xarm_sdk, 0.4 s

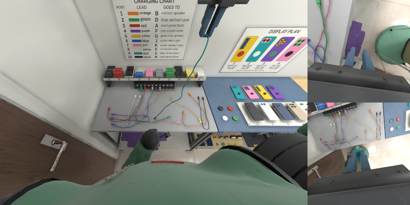R 454 -228 1413, 17 -3 -99, -17 -99 0, 12. L 335 -62 845, 28 -18 -94, -95 10 -30, 21. Base. Head -9 54. Camera 127 -17 1550, 57 -9 -81, -16 -99 0
right.set_servo_cartesian([454.1, -228.5, 1412.6, -179.9, -9.9, -9.6])
right.set_gripper_position(89)
left.set_servo_cartesian([335.3, -61.7, 845.0, -162.5, -8.3, -98.6])
left.set_gripper_position(162)
base.move(0.0, 0.0, 0.0)
head.move(-9.4, 54.3)

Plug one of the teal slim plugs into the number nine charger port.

right.set_servo_cartesian([454.6, -227.4, 1412.3, -180.1, -9.8, -9.6])
right.set_gripper_position(0)
left.set_servo_cartesian([335.8, -61.1, 844.8, -162.5, -8.3, -98.6])
